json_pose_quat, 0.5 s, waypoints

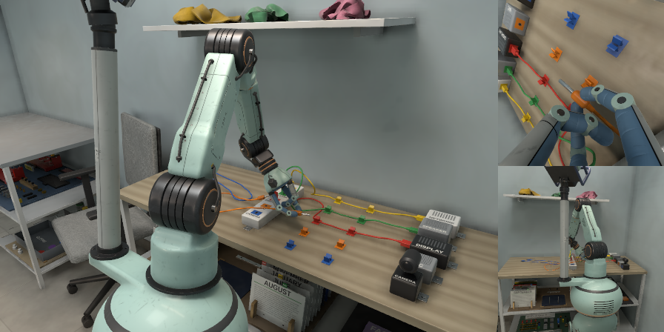R 374 -36 70, 0 -63 -77, -1 77 -63, 19, tips 0 29 102, 12 0 144, -12 0 144. Base. Camera -486 -518 622, 73 57 -37, 60 -80 -3
{"arm": {"position": [0.374, -0.036, 0.070], "rotation": [0.000, -0.003, 0.942, -0.336], "gripper": 0.019, "thumb": [0.000, 0.029, 0.102], "index": [0.012, 0.000, 0.144], "middle": [-0.012, 0.000, 0.144]}, "base": [0.000, 0.000, 0.000]}

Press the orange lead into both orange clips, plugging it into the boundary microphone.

{"arm": {"position": [0.373, -0.101, 0.034], "rotation": [0.000, 0.001, 0.941, -0.340], "gripper": 0.004, "thumb": [0.000, 0.029, 0.103], "index": [-0.005, -0.001, 0.136], "middle": [0.005, -0.001, 0.136]}}
